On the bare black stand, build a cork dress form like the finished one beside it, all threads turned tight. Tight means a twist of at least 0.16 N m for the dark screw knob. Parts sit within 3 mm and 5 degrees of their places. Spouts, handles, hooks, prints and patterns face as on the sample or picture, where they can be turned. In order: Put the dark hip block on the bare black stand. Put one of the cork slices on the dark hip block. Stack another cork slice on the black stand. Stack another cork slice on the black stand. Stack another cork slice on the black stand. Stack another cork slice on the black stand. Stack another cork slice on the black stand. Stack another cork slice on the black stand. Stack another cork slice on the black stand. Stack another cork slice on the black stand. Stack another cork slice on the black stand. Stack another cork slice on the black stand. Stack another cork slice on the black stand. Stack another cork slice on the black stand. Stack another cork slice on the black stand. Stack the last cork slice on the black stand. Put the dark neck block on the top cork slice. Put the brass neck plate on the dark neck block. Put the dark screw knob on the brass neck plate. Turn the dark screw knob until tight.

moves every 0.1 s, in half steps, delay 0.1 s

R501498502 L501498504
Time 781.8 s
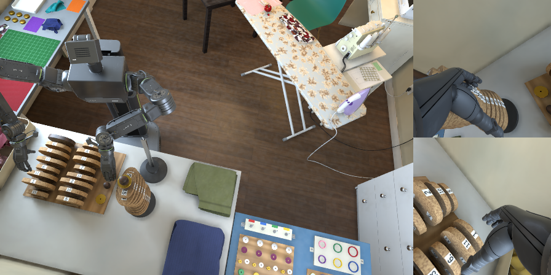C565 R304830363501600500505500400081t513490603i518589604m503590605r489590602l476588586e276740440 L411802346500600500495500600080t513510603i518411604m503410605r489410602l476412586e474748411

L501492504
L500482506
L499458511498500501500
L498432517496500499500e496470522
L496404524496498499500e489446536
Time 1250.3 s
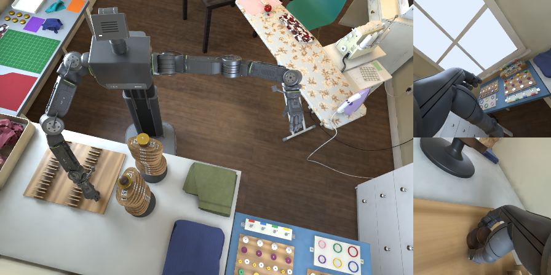C565 R373887335500600500556500417042t513512605i520566605m505566605r491534555l482532550e340785396 L616752395505595470484530594080t513510603i518411604m503410605r489410602l476412586e550741462

Rt500504500i500495500m500495500
Rt500504500i500495500m500495500
Rt500499500i500499500m500495500
Rt500504499i500498499m500498499
Rt501512498i499495499m500496498r500500498l500501499
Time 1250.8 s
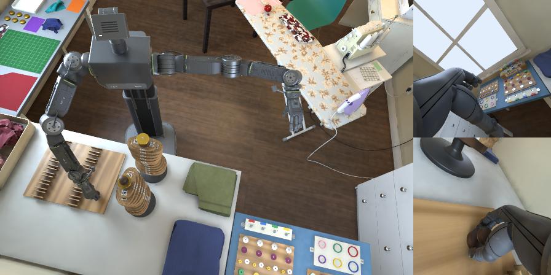C565 R373887335500600500556500417034t513513605i520560605m505559606r491534555l482532550e340785396 L616752395505595470484530594080t513510603i518411604m503410605r489410602l476412586e550741462

Rt501520495i499492498m500494497l501500498
Rt502521495i499491498m500492497r500500497l501500498
Ri499489497m500491497l501500498
Rm500490497r500500498l501500498
Rr500500498l500500498
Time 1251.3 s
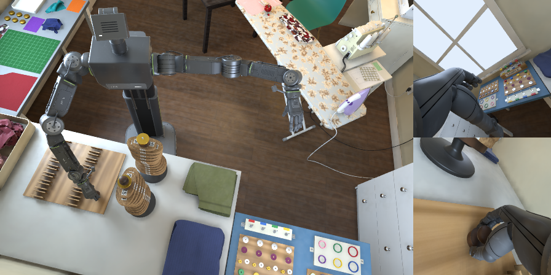C565 R373887335500600500556500417031t513517604i520560605m505559605r491534552l483533547e340785396 L616752395505595470484530594080t513510603i518411604m503410605r489410602l476412586e550741462

Rm500491497r500500498l500500498
hold
Rt501520495i499490498r500500498l500501498
hold
R499496502
R499490502r500501498l500501499
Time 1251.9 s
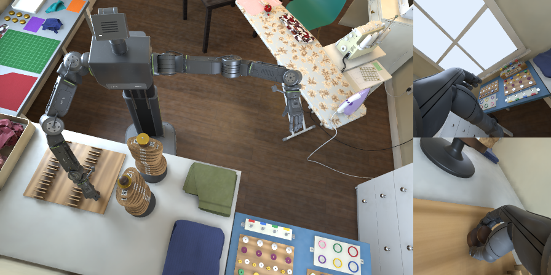C565 R373887335500600500556500417031t513516604i520560605m505559605r492534549l482534544e340785396 L616752395505595470484530594080t513510603i518411604m503410605r489410602l476412586e550741462

R501476504
R508458506
R520436511
R532414518500496500500
R543396530500492500500r500501500
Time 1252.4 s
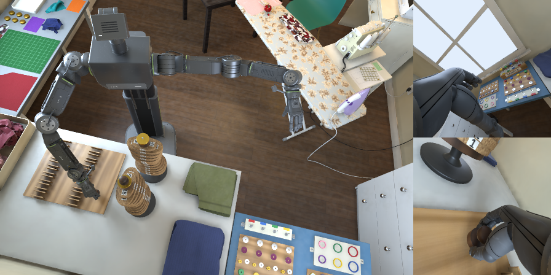C565 R375880336500600499556500417031t512516604i520560605m505559605r492534547l482535543e336781396 L616752394505595470484530594080t513510603i518411604m503410605r489410602l476412586e550741462

R551384542502488499500e465398487
R554378552502486499500e468394490
R553376558502484499500e475394492
R550376561502482499500e473404501
R548376562502482499500e468412511
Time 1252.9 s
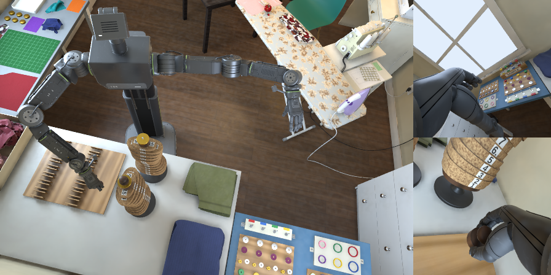C565 R385857344499600499563500422031t512516604i520560605m505559605r492535548l482535543e328762394 L616752395505595470484530594080t513510603i518411604m503410605r489410602l476412586e550741462

R548374562502480499500e465430518
R548374563502480499500e465440524
R550372563502480499500e466450526
R550374563502480499500e469460525
R550374563502480499500
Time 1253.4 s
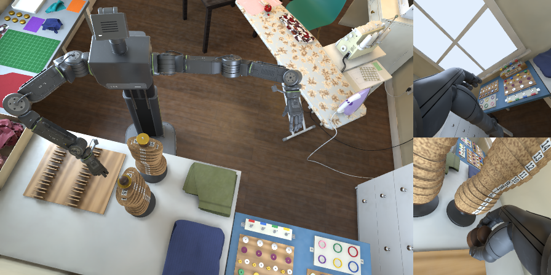C565 R396830357499600499573500431031t512516604i520560605m505559605r492535548l482535543e320747399 L616752395505595470484530594080t513510603i518411604m503410605r489410602l476412586e550741462

R550374561502480499500
R548374562502480499500
R548374562502480499500
R548374562500480500500
R550374563499480498500t503520496i498489498r500501499e515424508
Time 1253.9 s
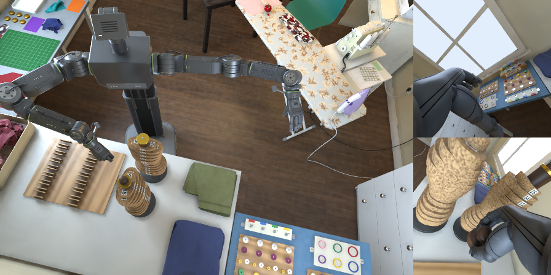C565 R405807367499600500580500441031t512516604i520560605m505559605r492535548l482535543e318738401 L616752395505595470484530594080t513510603i518411604m503410605r489410602l476412586e550741462

R550374563502480499500
R550374561502480499500
R550374563502480499500
R550376563502480499500
R555382566502482499500e538432508
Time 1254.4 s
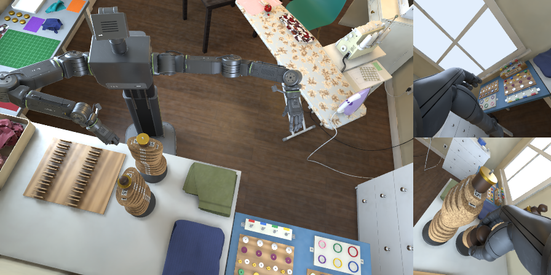C565 R416780380499600500588501453031t514516605i520560606m505559605r492536547l482535543e322721404 L616752395505595470484530594080t513510603i518411604m503410605r489410602l476412586e550741462

R563392570501486498500t501520495i499489497m500492498e549430505
R575404577501488498500
R585416583
R587428584500494500500
R584438579500494500500
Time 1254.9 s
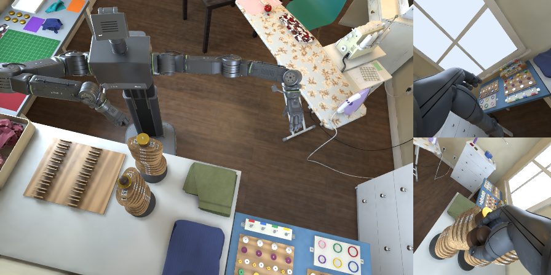C565 R429762393499600500591500460031t513516605i520560605m505559605r492536547l482535543e331710404 L616752395505595470484530594080t513510603i518411604m503410605r489410602l476412586e550741462

R570450566e574446507
R549464549
R529478531
R513488517
hold
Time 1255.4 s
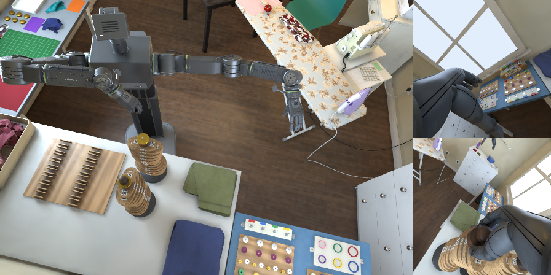C565 R442754404499600500592501462031t513516605i520560605m505559605r492536547l482535543e345699405 L616752395505595470484530594080t513510603i518411604m503410605r489410602l476412586e550741462

hold
hold
Rt500520495
B500501499
B501508496
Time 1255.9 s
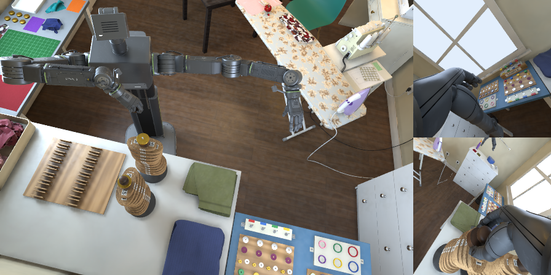C565 R442754404499600500592501462031t512516605i520560605m505559605r492536547l482535543e346699405 L616752394505595470484530594080t513510603i518411604m503410605r489410602l476412586e550741462

B504520490
B507533484
B508539480
B507538481
B505529486
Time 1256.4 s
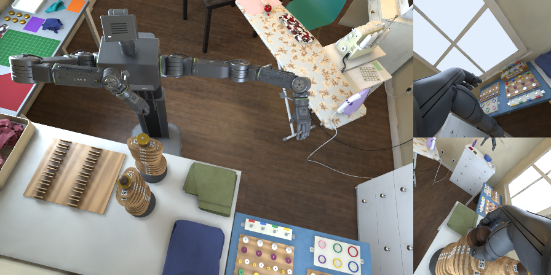C565 R452754401499600500590500457030t512517605i520560605m505560605r492536547l482535543e355699407 L625752383503595470489530595080t513510603i518411604m503410605r489410602l476412586e561741454

B503515493
hold
hold
Rt503519495
hold
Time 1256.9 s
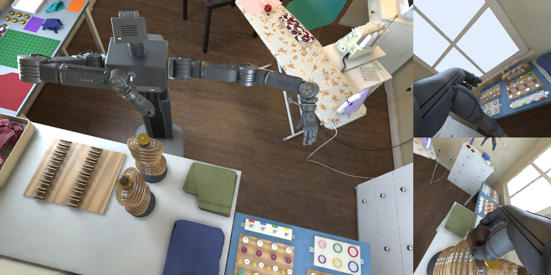C565 R455754401500600500590500455030t512517605i520560605m505560605r492536547l482535543e359699409 L628751379503595470491531595080t513510603i518411604m503410605r489410602l476412586e568741451

hold
hold
hold
hold
hold
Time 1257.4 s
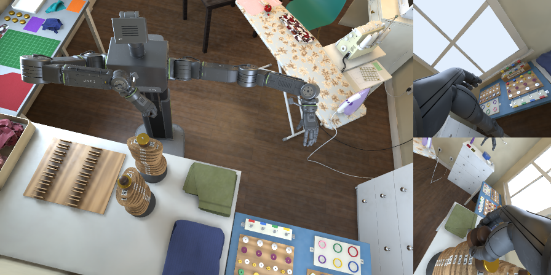C565 R457754400499600500590501456031t513516604i520560605m505559605r492536547l482535543e360699408 L630753379503595470491530595080t513510603i518411604m503410605r489410602l476412586e568741450

hold
hold
hold
hold
R495502489
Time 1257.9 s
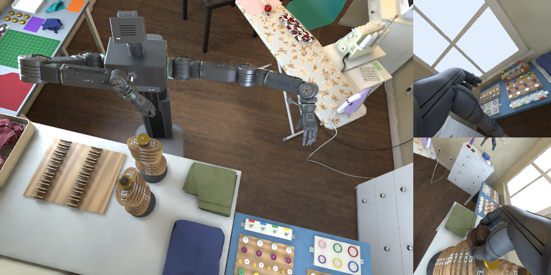C565 R457754400499600500590501456031t513516604i520560605m505559605r492536547l482535543e360699408 L630753379503595470491530595080t513510603i518411604m503410605r489410602l476412586e568741450

R489506474
R483516445
R480522418
R478528398e489546468
R479530394e492546469
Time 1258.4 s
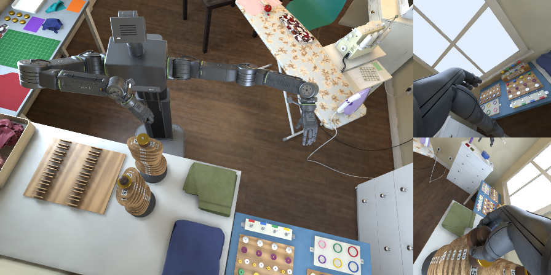C565 R455756391499600500590501456031t513516604i520560605m505559605r492536547l482535543e359703405 L629752379503595470491530595080t513510603i518411604m503410605r489410602l476412586e568741450

R482526412e495538474
R485518436e497528480
R490510463
hold
hold
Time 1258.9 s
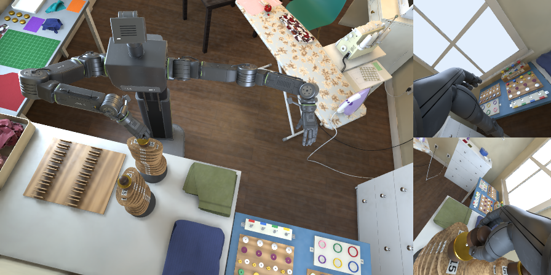C565 R452761376499600500590501456031t513516604i520560605m505559605r492536547l482535543e357710400 L629752379503595470491530595080t513510603i518411604m503410605r489410602l476412586e568741450

hold
hold
hold
R497502503
R495504505
R495508505
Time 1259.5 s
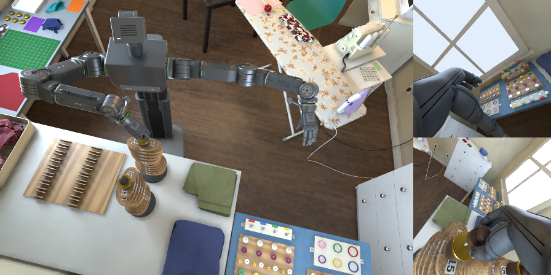C565 R452761375499600500590501456031t513516604i520560605m505559605r492536547l482535543e357711400 L629752379503595470491530595080t513510603i518411604m503410605r489410602l476412586e568741450

R497510503
R497514503499500498500
R497514503
R497514503
R497514503
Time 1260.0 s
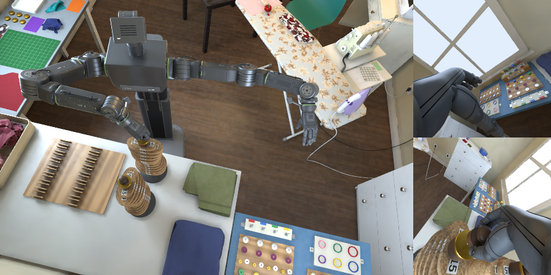C565 R452764375500600500590500456031t513516604i520560605m505559605r492536547l482535543e357712400 L629752379503595470491530595080t513510603i518411604m503410605r489410602l476412586e568741450

R497514503
R497514503
R497514503
R499514502
R499512502
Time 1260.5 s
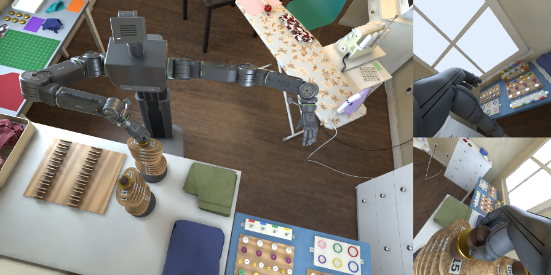C565 R452767376500600500590500456031t513516604i520560605m505559605r492536547l482535543e357713399 L629752379503595470491530595080t513510603i518411604m503410605r489410602l476412586e568741450

R499512502
hold
hold
hold
R499500502500508500500t501523494i499489497m500491497
R499500502500522500500t501524493i499488497e513476509
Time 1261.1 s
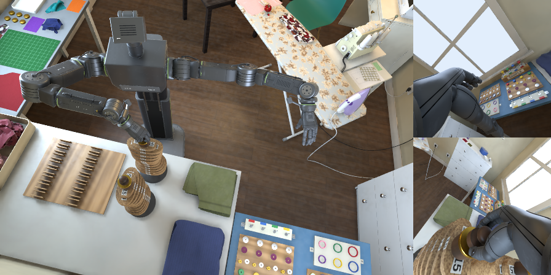C565 R452768376500600500590500455031t513516604i520559605m505559605r492536547l482535543e357713399 L629752379503595470491530595080t513510603i518411604m503410605r489410602l476412586e568741450

R499498502500548500500t501525493
R499498502500574500500t502525493m499490497
R498496501500598500500t504525493e564428528
R496496501500612500500m499490496
R496496501500620500500e600430531
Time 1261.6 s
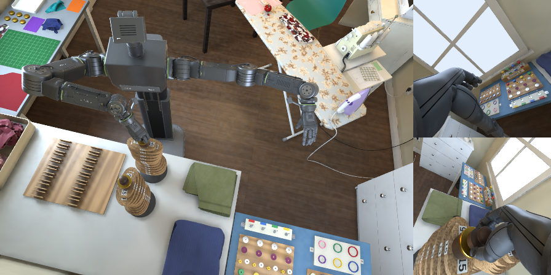C565 R452768376500600500569501428030t511516604i521559605m505559605r492536547l482535543e362705402 L629752379503595470491530595080t513510603i518411604m503410605r489410602l476412586e568741450

R496496501499624498500
R497494503498626501500e622446529
R495494504498626501500e632448543
R495494504498626501500e638454551
R497494505498624501500t505525493m500490497e622480531
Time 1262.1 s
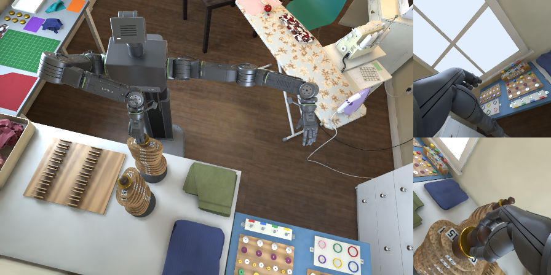C565 R451768376500600501493501400030t511516604i521559605m504559605r492536547l482535543e383693408 L629752379503595470491530595080t513510603i518411604m503410605r489410602l476412586e568741450

R497494505498616501500e611492528
R497494505500600500500t504519496i498491498m500493498e600494533
R497494505500576500500t501506499i499497499m500497499e585492539
R499494504500552500500t500499500i500501500m500500499e563494535
Rt500499500m500501500
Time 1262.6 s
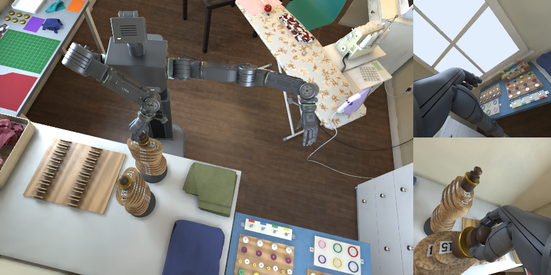C565 R451768376500600500427500432031t512515605i520559605m504559605r492536547l482535543e404689415 L630752379503595470491530595080t513510603i518411604m503410605r489410602l476412586e568741450

R497496505500514500500t500498500i500501500m500501500
Rt500498500i500502500m500502500
Rt500496500i500505500m500504500r500499501l500500501
Rt501498500l501498502
Rt501500500r500498505l500499504
